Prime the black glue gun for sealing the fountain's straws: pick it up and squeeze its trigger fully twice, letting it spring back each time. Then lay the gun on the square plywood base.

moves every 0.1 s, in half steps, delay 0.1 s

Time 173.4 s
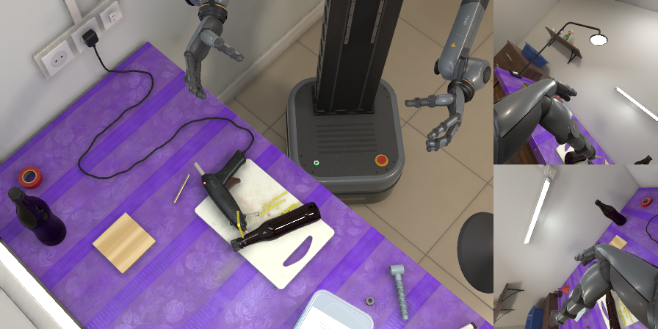C566 R480797442548499412420541456096t517487622i529606624m506607625r482607621e508802576 L597843436405503470471520593096t517513622i529394624m506393625r482393621e655822553

hold
R500502500 L500502500
R500510500e500510500 L500510500e500510500
R500520500e500522500 L500520500e500522500
R500530500e498532501 L500528500e500532500
R500538500e500538500 L500536500e500538500
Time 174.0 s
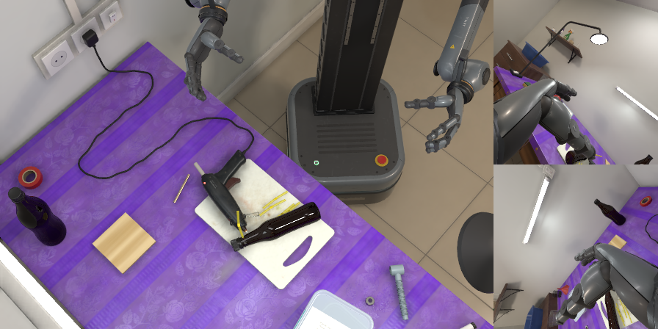C566 R480800442548499412420541456096t517487622i529606624m506607625r482607621e508805576 L597846436405503470471520594096t517513622i529394624m506393625r482393621e655825553

R500546500e502542499 L500546500e499542498
R500552500e506546499 L500554500e498544497
R500546500e504544500 L500548500e499542498
R500540500e500540500 L500542500e500540500
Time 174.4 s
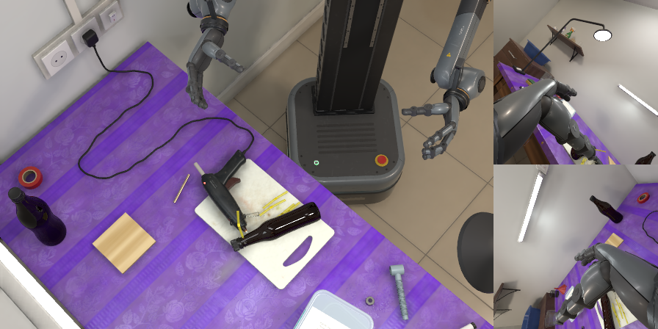C566 R480810442548499412420541456096t517487622i529606624m506607625r482607621e509814576 L597856436405502470471520593096t517513622i529394624m506393625r482393621e655834553

R500538500e500540500 L500538500e500540500
R500540500e500540500 L500540500e500540500
R500538500e500540500 L500538500e500540500
R500540500e500540500 L500540500e500540500
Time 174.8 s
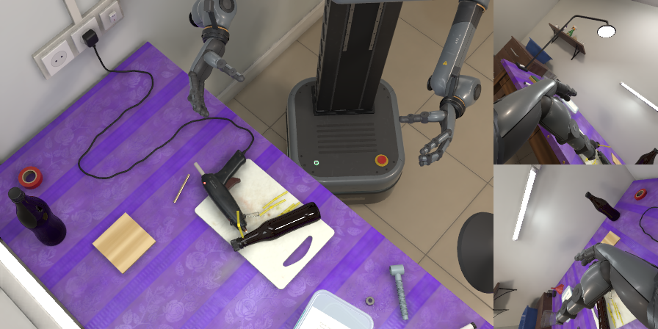C566 R480819442548499412420541456096t517487622i529606624m506607625r482607621e509823575 L597865436405503470471520593096t517513622i529394624m506393625r482393621e655843553

R500538500e498540501 L500540500e500540500
R500540500e500540500 L500540500e500540500
R500540500e500540500 L500538500e500540500
R500540500e500540500 L500540500e500540500
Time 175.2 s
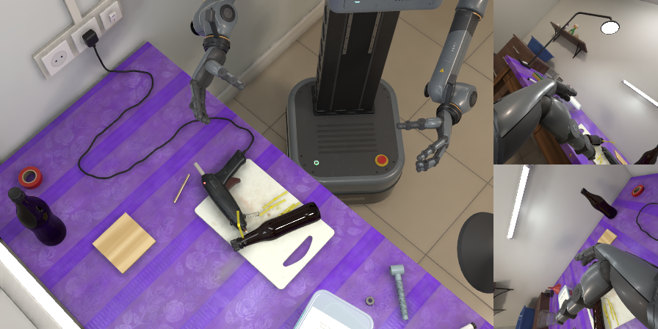C566 R480828442548499412420541456096t517487622i529606624m506607625r482607621e509832575 L597874436405503470471520593096t517513622i529394624m506393625r482393621e655852553

R500540500e500540500 L500542500e500540500
R500538500e498538501 L500538500e500540500
R500538500e498538501 L500536500e501540502
R500540500e500540500 L500540500e500540500
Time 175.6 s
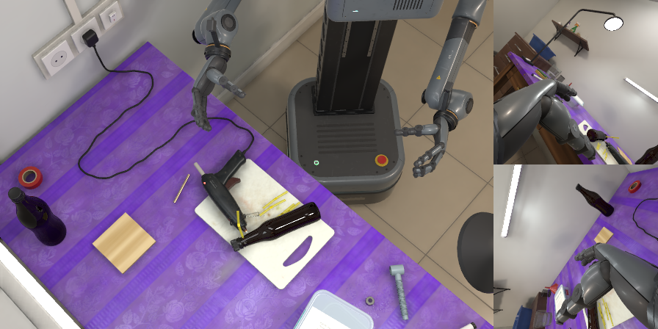C566 R480836442548499412420541456096t517487622i529606624m506607625r482607621e509841575 L597882436405503470471520594096t517513622i529394624m506393625r482393621e655860553

R500540500e500540500 L500540500e500540500
R500540500e500540500 L500540500e500540500
R500540500e500540500 L500540500e500540500
R500540500e500540500 L500540500e500540500
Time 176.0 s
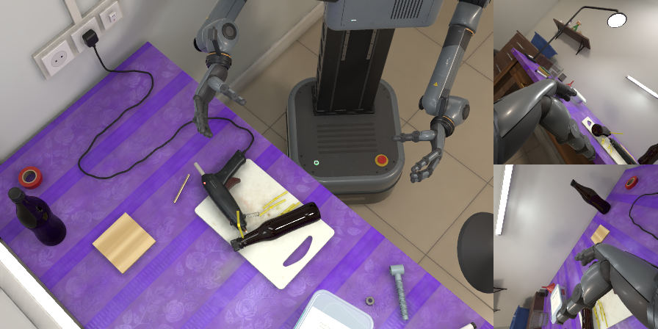C566 R480845442548499412420541456096t517487622i529606624m506607625r482607621e509849575 L597891436405503470471520593096t517513622i529394624m506393625r482393621e655869553

R500536500e498538501 L500536500e501538502
R500528500e494536501 L500530500e504538502
R501520502e494528501 L501522502e504530502
R501510502 L501510502
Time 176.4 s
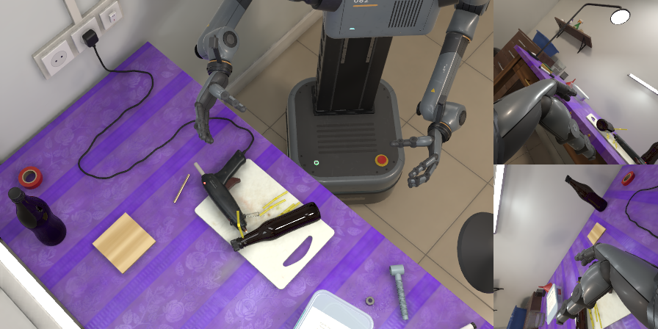C566 R480853442548499412420541456096t517487622i529606624m506607625r482607621e508858576 L597899436405503470471520593096t517513622i529394624m506393625r482393621e655878553

R500504500
hold
hold
hold
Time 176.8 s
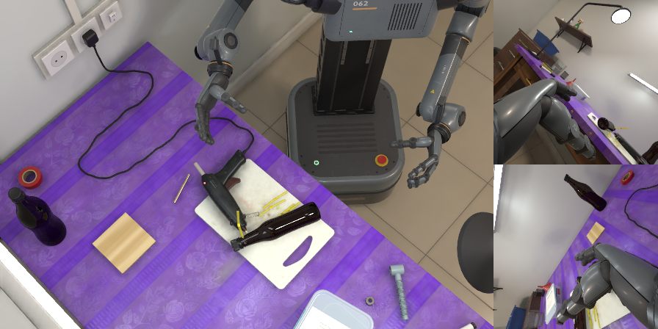C566 R480854442548499412420541456096t517487622i529606624m506607625r482607621e508860576 L597900436405503470471520593096t517513622i529394624m506393625r482393621e655880553

R501502497502500503500
R501504495506500506500r500499500
R501506490509498511500t500504501i500498501m500499500
R501510486515496517500t500502501m500498500r500498500
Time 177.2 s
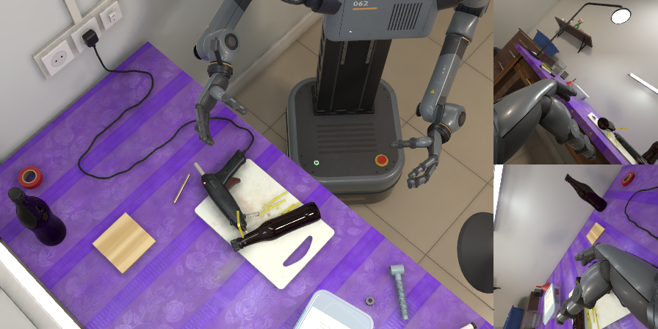C566 R480855441548502412419540456096t517487622i529606624m506607625r482607621e506859576 L597900436405503470471520593096t517513622i529394624m506393625r482393621e655880553

R501512481518496522500t500503501m500499500
R500512477520496526500i500499500m500498500r500498500
R500514477522496526500t500504501i500498501m500501500r500498500
R500516477522496526500t500502500i500497500m500497500r500498500
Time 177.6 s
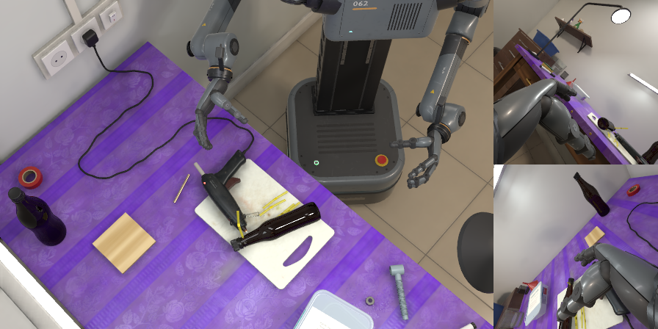C566 R480858437549520415415532458096t517491623i529604624m506605625r482604621e497857573 L597900436405503470471520593096t517513622i529394624m506393625r482393621e655880553

R503516477522496526500t500502501i500497501m500498500r500498500
R503514477522496526500i500498500r500498500
R502514476521496527500t500502500r500498500
R502514476521496527500t500507501i500497500m500499500r500497500
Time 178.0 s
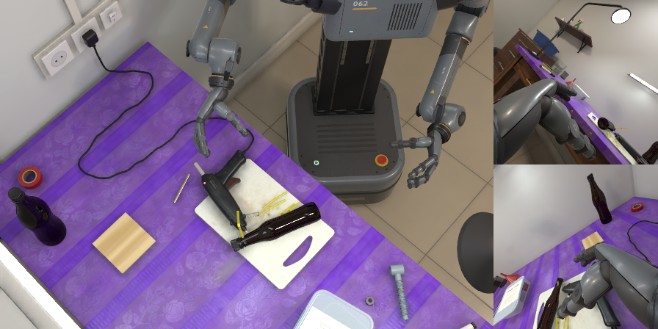C566 R481863432546544422411521460092t517493624i528600625m506603625r483602621e487858566 L597900436405503470471520593096t517513622i529394624m506393625r482393621e655880553

R503516477522496526500t500501500i500499500m500495500e457502454
R505516476521496525500t500504500i500497500m500498500r500497500
R504514475521496525500t500499499i500499500m500498500
R504514475522496526500r500497500
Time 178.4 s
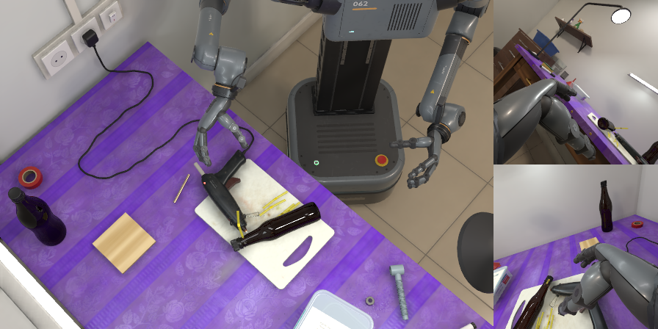C566 R481867427537564432409509459085t517497624i528598625m506600625r483598621e477858556 L597900436405503470471520593096t517513622i529394624m506393625r482393621e655880553

R505516476522496526500t500504500i500497500m500497500
R506516475521496527500t500502500i500498500m500498500r500498500
R506516475521496527500i500500499m500499500r500498500
R505516474522496526500t500506500i500498500m500498500r500497500
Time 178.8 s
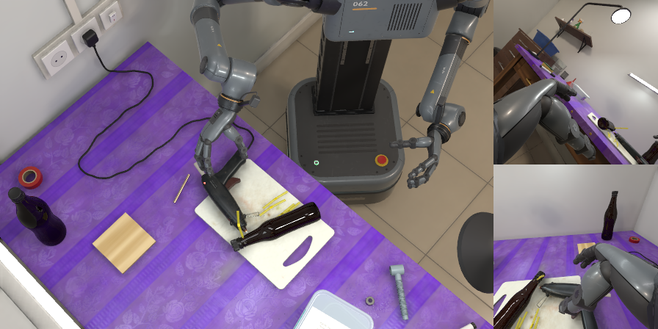C566 R481871423524580445410497457080t517500624i528595625m506598625r483596621e467854544 L597900436405503470471520593096t517513622i529394624m506393625r482393621e655880553

R505516474522496526500t499501500i500498500r500498500e468478429
R505518474522494526500t499501500i500496500m500495500r500497500e474480432
R506518475521494525500m500495500r500498500
R507516477520496526500t500504500m500499500r500498500
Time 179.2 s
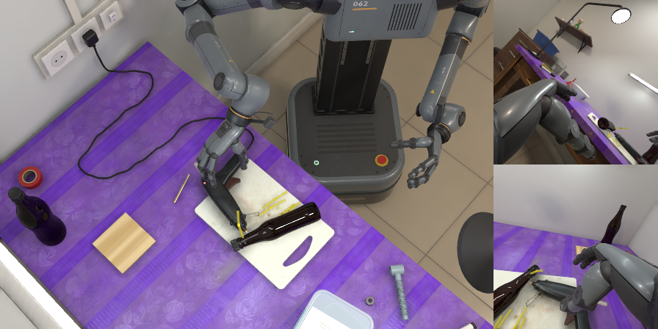C566 R482875417508591460413487452076t517502624i528592625m506596624r483593621e459849528 L597901436405503470471520593096t517513622i529394624m506393625r482393621e655880553

R506514478518496522500t501511500i500496500m500499500e482466434
R503512482516496519500t500501500i500498500r500499500e485458442
R504508486511498515500t500497500i500500501m500497500r500499500e488464456
R502504492507500508500i500501500m500497500e493476472 L500500500
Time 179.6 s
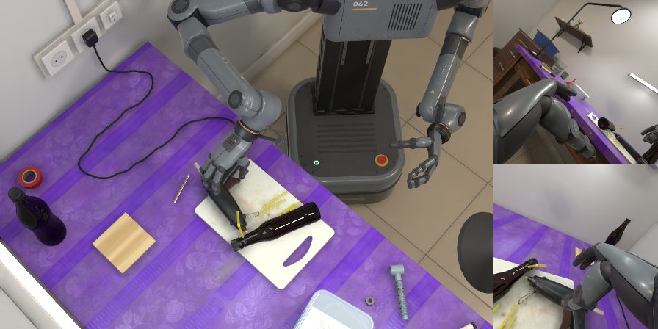C566 R482879413493596473418479447066t517509624i527589625m506593624r483591621e455841514 L597901436405503470471520593096t517513622i529394624m506393625r482393621e655880553

R501502497504500502500
hold
hold
R500510500500498500500
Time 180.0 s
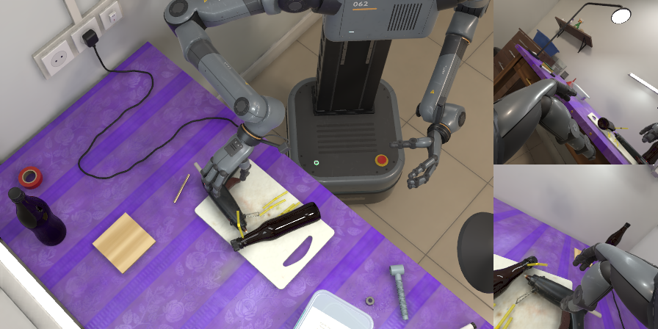C566 R482880412489596476419477446070t517504624i527589625m506590624r484590621e455838510 L597901436405503470471520593096t517513622i529394624m506393625r482393621e655880553

R497522499i500499500r500499500
R495538499499498498500t500504500i500497500m500499500
R494552497497496499500t500501500i500499500m500498500r500498500
R490558494t500503500i500497500
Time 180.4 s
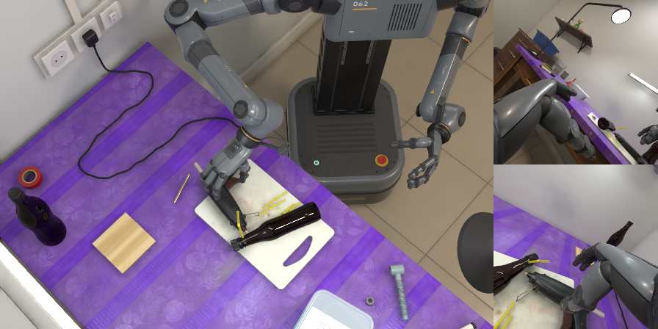C566 R481884412490596475419477445069t517504624i527588625m506590625r484590621e455839511 L597901436405503470471520593096t517513622i529394624m506393625r482393621e655880553

R492556493499498498500t500499500i500501500
R495550491i500501500
R497544490t500502500i500497500m500497500r500497500e503504489
R497534490t500504500i499494500m500495500r500495500e499496487
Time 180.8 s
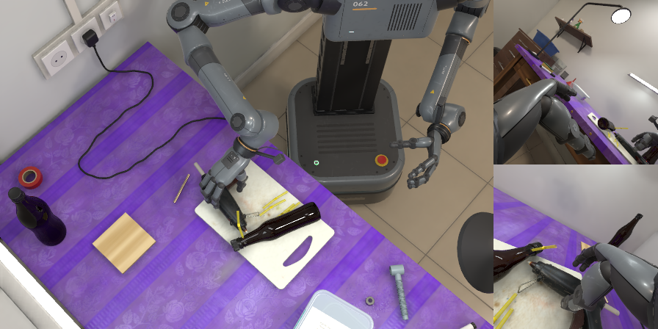C566 R480897411491596474420478444066t517505624i527588625m506589625r484588621e456843512 L597901436405503470471520593096t517513622i529394624m506393625r482393621e655880553

R498524492m500495500r500495500e499500491
R498512497t500504500i500495500m500495500r500495500
R500504500t500504500i500495500m500495500r500495500
Rt500504500i500495500m500495500r500495500
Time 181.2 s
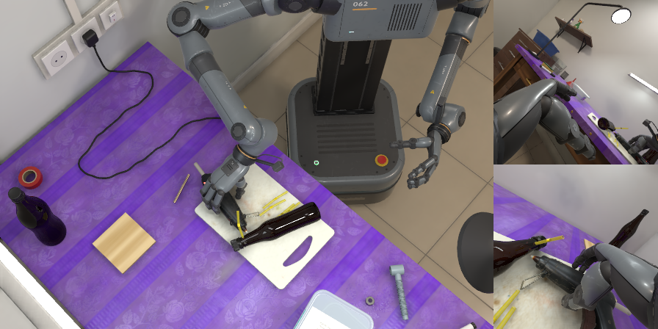C566 R479902409491596474420478444057t517509624i527582625m506583625r484583621e456843510 L597901436405503470471520593096t517513622i529394624m506393625r482393621e655880553

R500502500t500504500i500495500m500495500r500495500
Rt500504500i500501500m500495500r500495500
Rt500504500i500502500m500495500r500495500
Rt500506499i500496499m500499499r500499500
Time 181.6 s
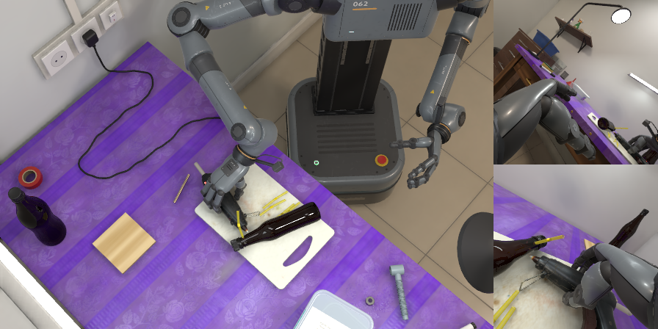C566 R479903409491596474420477444048t517513624i526577625m506577625r485577621e456843510 L597901436405503470471520593096t517513622i529394624m506393625r482393621e655880553

Rt501520496i499487498m500496498r500497499
Rt502532492i498481496m500492497r500495499
Rt503534491i499481496m500490498
Rt503535491i498479496m500488498
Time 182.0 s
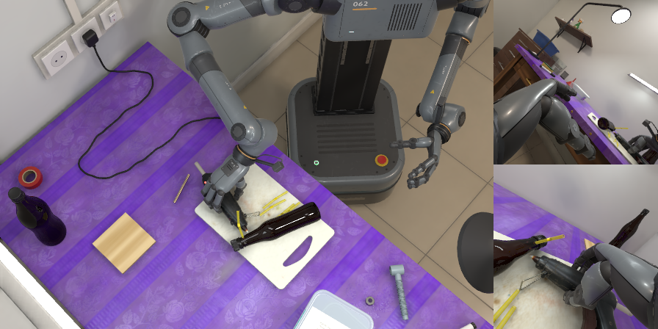C566 R479903409491596474420478444044t517516623i526576624m506577624r485577621e456843510 L597901436405503470471520594096t517513622i529394624m506393625r482393621e655880553

Rr500495499
R498500501t503535490
R494492506r500495499
R491480512
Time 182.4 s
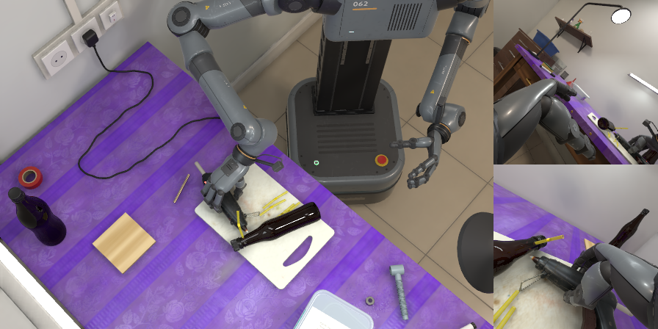C566 R479902409491596475420478444043t517516624i526575625m506575625r485576621e456843510 L597901436405503470471520593096t517513622i529394624m506393625r482393621e655880553

R486462520498498501500
R481448527496496500500
R477444532493494500500e482406536
R477446532490490499500e488392539
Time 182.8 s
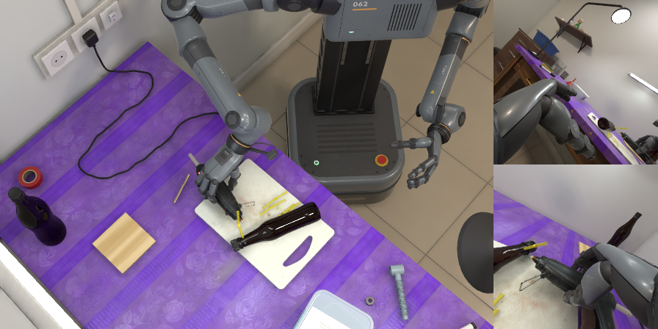C566 R475894414492596472421476443043t516516624i526575625m506575625r485576621e453834515 L597901436405503470471520594096t517513622i529394624m506393625r482393621e655880553

R480448530488486495500e498428564
R482444529484482493500e510496605
R475436524478480494500e522526617
R478440506475478496500e525530590
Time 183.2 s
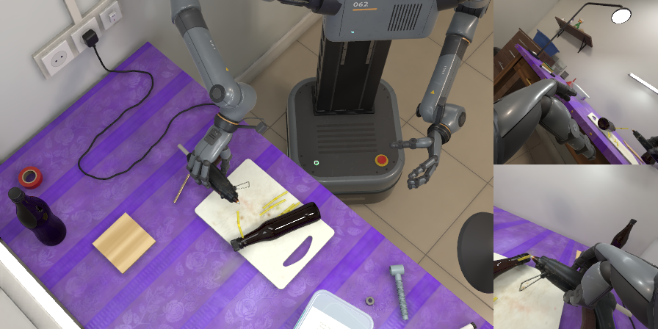C566 R471882420500592461427473437043t516516624i526575625m506575625r485576621e453821530 L597901436405503470471520594096t517513622i529394624m506393625r482393621e655880553

R493452483476476495500e520536553
R502462471476476495500e515536530
R504466472475476494500e512528521
R506466475475476494500e508520514
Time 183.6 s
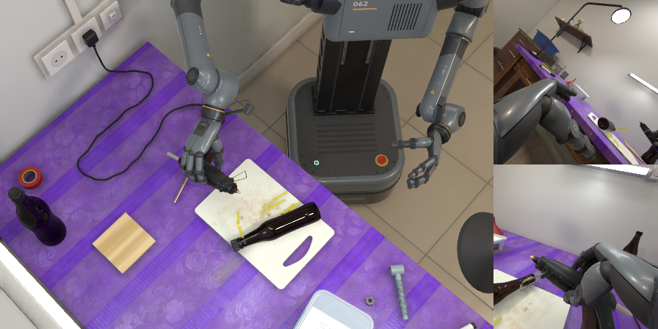C566 R471872416512583445438464431043t516516624i526575625m506575625r485576621e457828544 L597901436405503470471520594096t517513622i529394624m506393625r482393621e655880553

R507464477475474494500t505536489e503508505 L497498499
R508464479475474494500e496484498 L490494494501502502500
R509466481475476494500e492470493 L479488487503506501500t500499500i500501500r500501500
R511468482474476492500e488458484 L461478477505512501500t500495501i500503501m500502500
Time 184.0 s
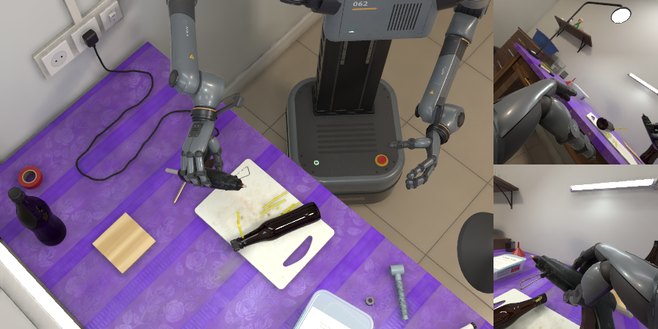C566 R473864410528571435449453428043t517516624i526575625m506575625r485575621e458829545 L595900435404502471472519594096t517513622i529394624m506393625r482393621e655880552

R514466485474476492500 L444468468506516503500t500498501i500502501r500503500
R515468486475476494500 L429460462507518505500m500502500r500502500
R515468489475476494500 L419456457509520504500t500500501i500501500m500502500r500502500
R514468492476476491500 L417454453509520504500m500502500
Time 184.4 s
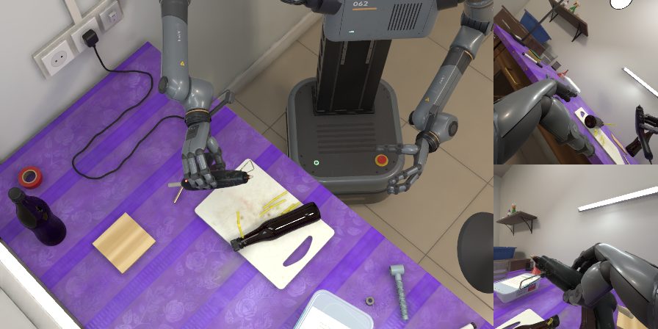C566 R476857407544555429459442429043t518516624i526575625m506575625r485575621e455822542 L582892428401500483483514598096t517510623i529397625m506395625r482396621e660883541

R515468494474476492500 L417454453509522504500t500498501i500501500m500503500r500502500
R517470497475476494500 L418454455509522504500t500496501i500499500m500502500r500502500
R520470498475476494500 L418452455509520504500t500492502i500501500m500502500r500503500
R519470501474476492500 L417452453511520503500t500498500i500498499m500502500
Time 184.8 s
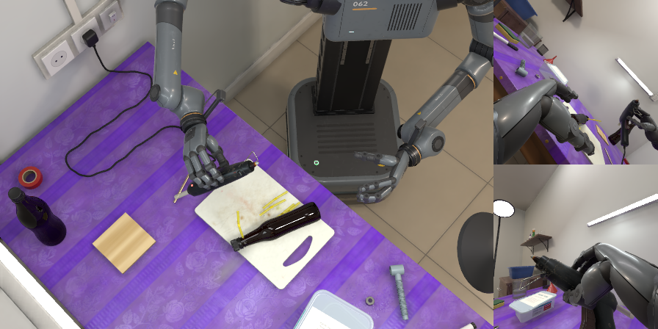C566 R480850406560539430468432434043t518516624i526575625m506575625r485575620e454821537 L563882418400498500499507600090t517507624i528401626m506398625r482398621e664885516

R520470502474476492500t502535490r500496500 L417454453511522503500t500494501i500501500m500504500r500503500
R521472504475476494500 L417454453509522504500t500502499i500496498m500502500
R523472507475476494500 L415452454509520504500t500499500r500502500
R522472510474476492500 L415452454509520504500t500492501i500498499m500502500
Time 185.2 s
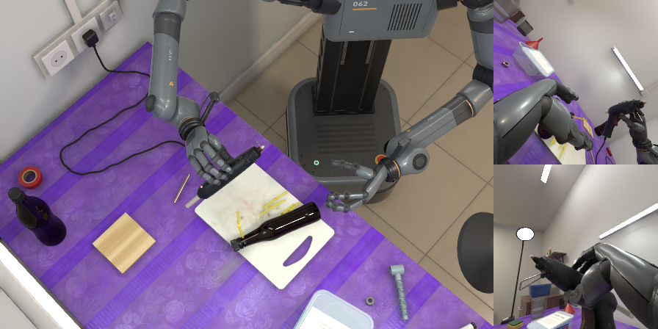C566 R485843407574522437475422443043t517516624i526575625m506575625r485575621e453824531 L545872409401494516516499599083t517503624i528405627m506401624r483401621e661880489

R523470512474478492500 L415452454509522504500t500499500i500497498m500503500r500502500
R523472512474478492500 L414454455509522504500i500497498r500502500e436442406
R524474514475478494500e501522469 L411454459509520504500t500503499i500496498m500502500r500502500e423442420
R524476514478480494500e498508469 L408456473509520504500i500496498e418442435
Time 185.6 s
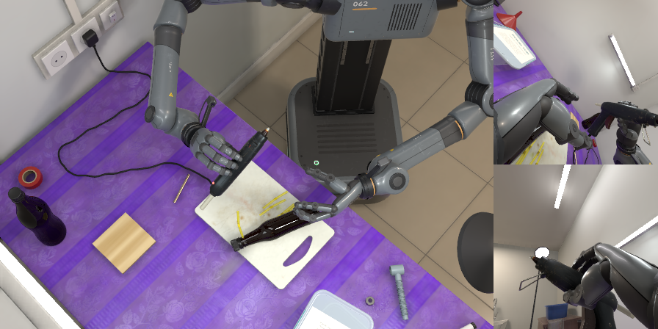C566 R491837410585505448478413455043t517516624i526575625m506575625r485575621e453831526 L526862399406489531532494595079t517501624i528407627m506404624r483403621e649868466

R520478511481482495500e497502471 L406460490509520504500i500496498r500501500e418442446
R515484510486488496500e500504479 L414470508506516503500i501494498r500501500e429450462
R508490507492494498500e500504488 L428478516505512501500t500495500m500502500
R505494504495496499500 L450486518505508501500t500500499m500501500
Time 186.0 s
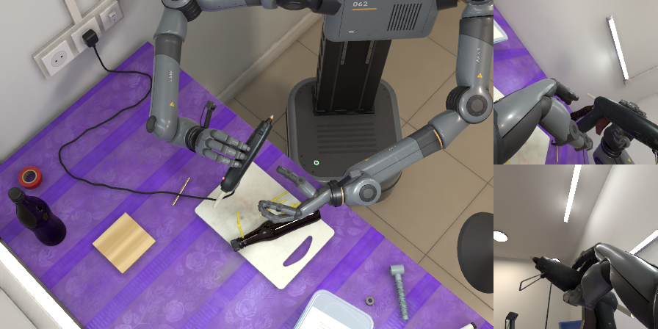C566 R494833412591496458479409463043t517516624i526575625m506575625r485575621e453832520 L507855398411484543545489589079t517501624i528406627m506405624r483404621e632856454

L470492515503504501500t500501500i500497498
Li500497498m500499500
L498498501i500497498
Li500496498
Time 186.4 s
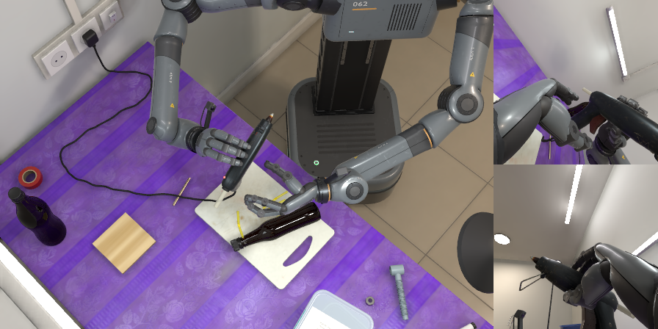C566 R495832413591495459479409465043t517516624i526575625m506575625r485575621e453833520 L501853401413483546548488587079t517501624i528406627m506405624r483405621e626853453

Li500496498
L498498501t500497500i501493498m500501500
L489496504501504502500t500490501i500497499m500503500
L475492508502506503500t500482501i500502500m500506500
L461490513504506502500t500504499i501495498m500499500
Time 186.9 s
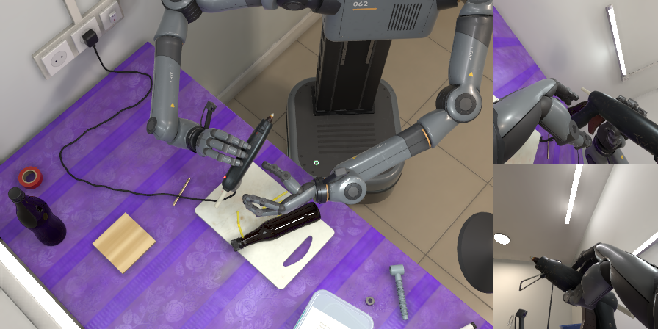C566 R495832412591495459479409465043t517516624i526575625m506575625r485575621e453833520 L500852401414482547549488586072t517495624i528407627m506407624r483405621e625853453

L457488518503506501500i501494497
L464490518i501493497
L476492514t500501500m500502500r500504500
L488496507t500494500i500502499m500505500r500505500
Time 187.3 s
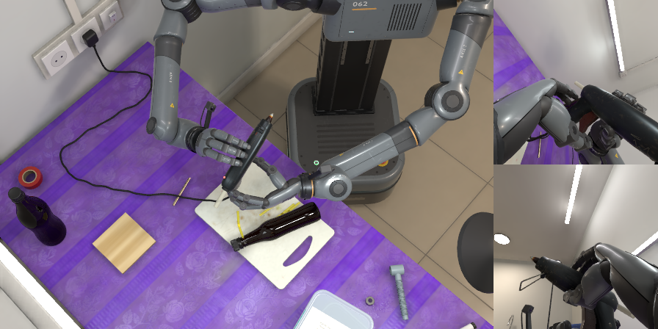C566 R495832413591495459479409465043t517516624i526575625m506575625r485575621e453833520 L491850405415480550552487584080t517501623i528403625m506405624r483405621e617850453

L495496503t500494500i500505500m500505500r500505500
Lt500495500i499505500m500505500r500505500
L499498503t500495500i499505500m500505500r500505500
L499500503t500495500i500505500m500505500r500505500e500494496
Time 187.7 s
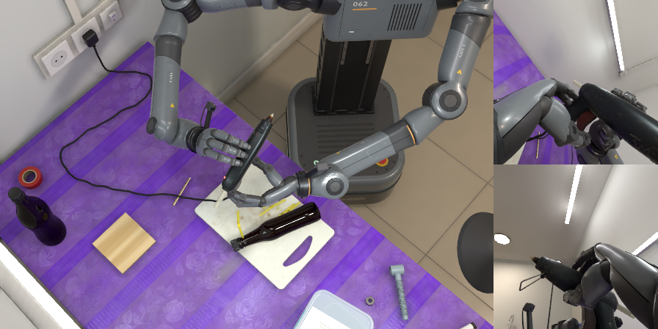C566 R495832412591495459479409464043t517516624i526575625m506575625r485575621e453833520 L490850405415481549552487584068t517494624i528408625m506412624r484412621e616850453

L498500501t500496500i499505500m500505500r500505500e500490496
L498500497t499500500i500500501m500505500r500505500e495492496
L498502497t500498500i500502500m500501500r500501500e493494495
L497504495t501483499i499509500m500502500r500502500e494492497
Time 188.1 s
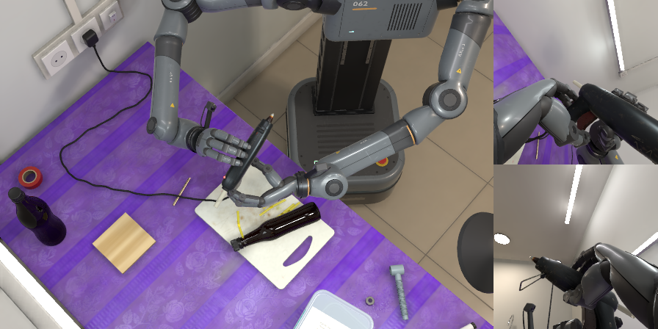C566 R495832413591495459479409464043t517516624i526575625m506575625r485575621e453833520 L489850405415480549552487584063t517493624i527410625m506417625r484417621e615849453

L496504493t502468495i499517499m500506499r500503500e489488497
L495504491t502462492i499519498m500509498r500505500
L494504490t503467492m500509498r500506500
L496506489t505466491i498521497m500513498r500506499
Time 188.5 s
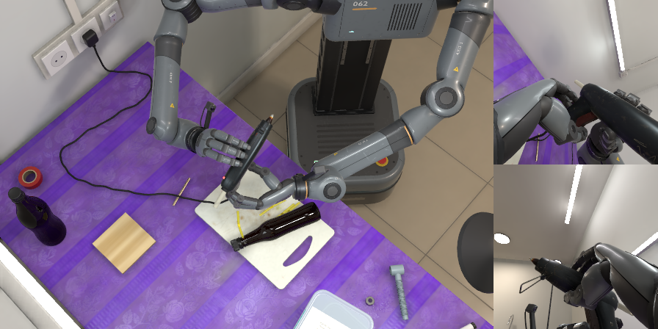C566 R494832412591495459479409464043t515515624i526574625m506575625r485575621e453833519 L488851404416480550553487584048t515483623i527417625m506420624r484418621e613847452

L497506490m500513498r500507499e489488497
Lt506467491m500511498e497488495
L500504496t506466490i499516497m500508498r500505500
Rt506536490i499482495m500491497r500495499 Lt506465490r500505500
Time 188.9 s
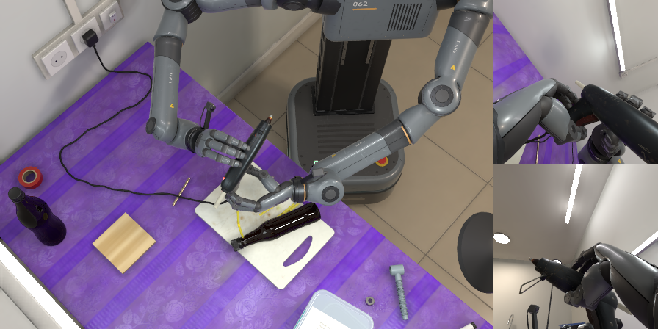C566 R494833412591495459479409464043t515515624i526574625m506575625r485575621e453833519 L487851402416480550553488584044t516483623i526422625m506424624r485422620e611845452

hold
hold
Lt506467491i499514497
L504500500t503484497i500507499m500503499r500502500
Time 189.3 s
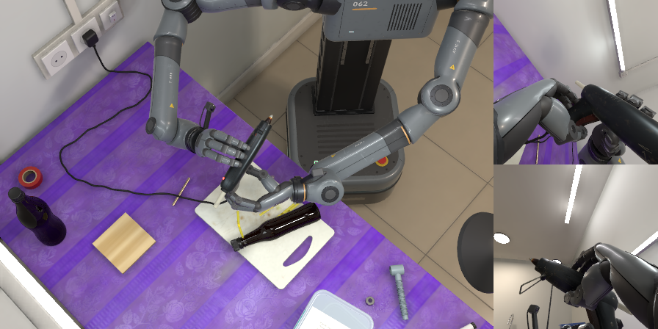C566 R494833412591496459479409464043t515515624i526574624m506574624r485575621e453833519 L487851403416480550553488584043t516483623i526423624m506424624r485423621e611845452

L507498505t499500500i500499500m500499500r500499500e520498491
L510496508t500499500r500499500e524498490
Rt506536490r499496500 L509494511t500496500i500501500m500499500r500499500e521500492
L507494512t499494500i500501500r500499500
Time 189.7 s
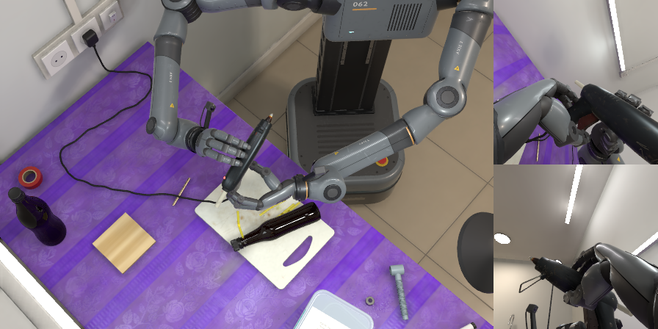C566 R495832413591495459479409464043t516515624i526574624m506574624r485575621e453833519 L489851404415481550552487584057t517493624i527418625m506421624r484420621e614844451

L508494509t499495500i500500499m500499500r500498500
Rt504537489r499496499 L505494509t498501500i501495500m500493500r499493500
Lt499504500i501492500m500489500r499489500
Lt499504500i501493501m500490500r499490499
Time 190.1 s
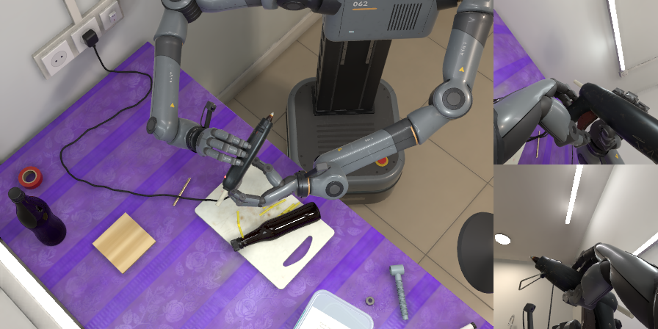C566 R495832413591495459479409465043t518515624i526574625m506574624r485574621e453832519 L490850406415481549552486584064t516493624i527412624m506415624r484414621e617845450

Lt500502500i500495500m500497500r500498500
Li500501500m500502500r500503500
Li500504500
Lt501497500i500502500m500502500
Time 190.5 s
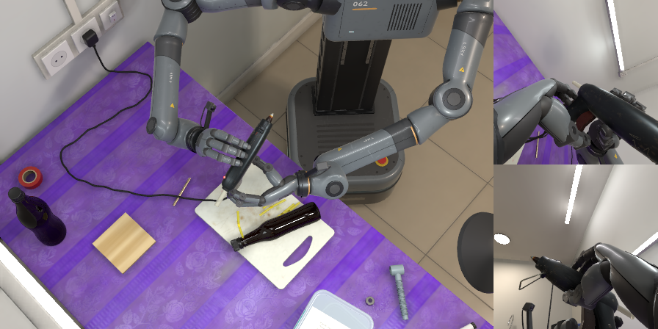C566 R495832412591495459479409465043t518515624i526574624m506574624r485574621e453833520 L490850406415481549552487584071t516496624i528407625m506410625r484410621e617845450

L500502500t501495500i500505500m500505500r500505500
L500504500m500505500
Rt503536490i499481495r499497500 L501504497t500495500i500505500m500505500r500505500
L501502497t500501500i500499500m500505500r500505500
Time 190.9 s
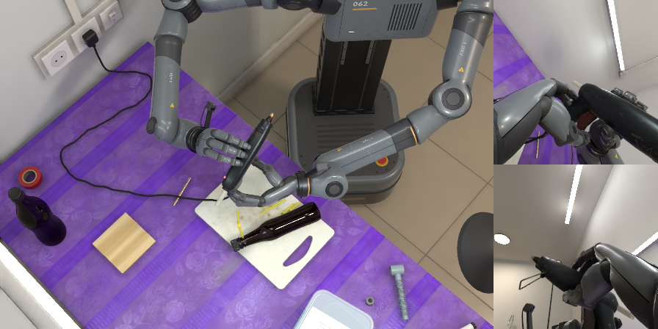C566 R495832413591495459479409464043t518515624i526574624m506574624r485574621e453833520 L490850405415481549552487584063t517493624i527411625m506415625r484414621e617845450

L498502497i500499500m500505500r500505500
L498502497m500505500r500501500
L497502495t500491500i500505500m500501500r500501500
L496504493t500476498i499513500m500503499r500503500
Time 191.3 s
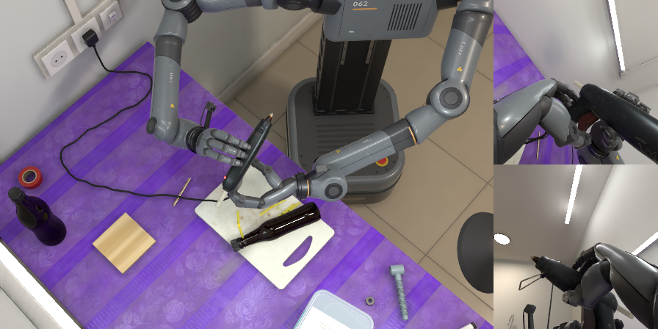C566 R495832412591495459479409465043t518515624i526574624m506574624r485574621e453833520 L489851404415481549552487584064t518496623i527411625m506420625r484418621e616845450

L493504492t501463494i499519499m500507498r500505500
L495504491t502464493i499517498m500509497r500506499
L496504493t503464491i499519497m500514497r500507499e487488498
L498504492t504466491i499519496m500514497r500507499e491486496
